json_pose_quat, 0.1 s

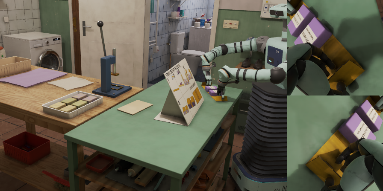R 516 -127 867, 0 -26 -97, 1 97 -26, 17, tips 14 19 90, 14 61 92, 5 37 63. L 518 166 866, 0 26 -97, 1 97 26, 16, tips 14 -19 91, 14 -58 92, 5 -36 62. Base. Camera 1225 1823 1504, -11 -93 -34, -99 11 3
{"right": {"position": [0.516, -0.127, 0.867], "rotation": [0.002, -0.004, -0.991, 0.131], "gripper": 0.017, "thumb": [0.014, 0.019, 0.090], "index": [0.014, 0.061, 0.092], "middle": [0.005, 0.037, 0.063]}, "left": {"position": [0.518, 0.166, 0.866], "rotation": [0.000, -0.003, -0.991, -0.132], "gripper": 0.016, "thumb": [0.014, -0.019, 0.091], "index": [0.014, -0.058, 0.092], "middle": [0.005, -0.036, 0.062]}, "base": [0.000, 0.000, 0.000]}

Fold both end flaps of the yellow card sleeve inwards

{"right": {"position": [0.516, -0.127, 0.866], "rotation": [0.002, -0.004, -0.991, 0.132], "thumb": [0.014, 0.020, 0.090], "index": [0.013, 0.063, 0.092]}, "left": {"position": [0.518, 0.165, 0.866], "thumb": [0.014, -0.019, 0.090], "index": [0.014, -0.060, 0.092], "middle": [0.005, -0.037, 0.061]}}
